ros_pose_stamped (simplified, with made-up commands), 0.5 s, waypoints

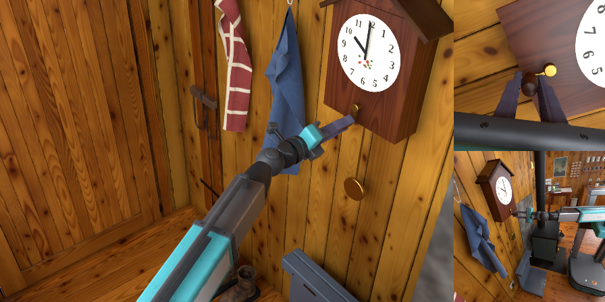R 323 -866 1265, 0 -100 0, -48 0 88, 27. Camera -393 20 2034, 65 -45 -61, -59 -81 -3
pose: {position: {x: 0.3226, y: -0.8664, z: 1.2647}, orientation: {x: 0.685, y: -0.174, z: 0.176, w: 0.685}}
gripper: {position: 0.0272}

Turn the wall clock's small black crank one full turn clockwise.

pose: {position: {x: 0.3500, y: -0.8663, z: 1.2797}, orientation: {x: 0.572, y: -0.415, z: 0.417, w: 0.571}}
gripper: {position: 0.0000}
